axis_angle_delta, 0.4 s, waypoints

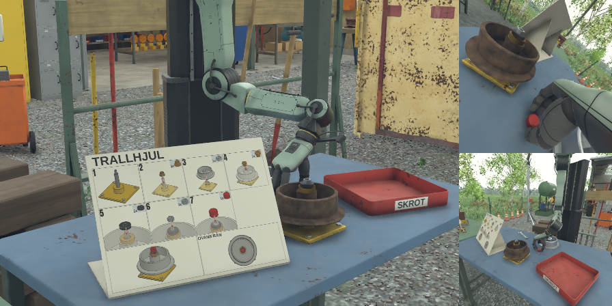R 405 136 25, 0 0 -100, 38 -93 0, 38, tips 20 28 148, 31 84 149, 8 87 149, -13 49 73. Base. Camera 2029 -529 614, -93 27 -25, 28 96 0

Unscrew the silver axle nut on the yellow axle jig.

position: 0.0 0.0 4.0; rotation: 0.47 -0.71 0.52 0.1; gripper: 3.7; thumb: 0.0 0.0 0.0; index: 0.0 0.0 0.1; middle: 0.0 -0.2 0.0; ring: 0.0 -0.1 0.7
base: 0.0 0.0 0.0
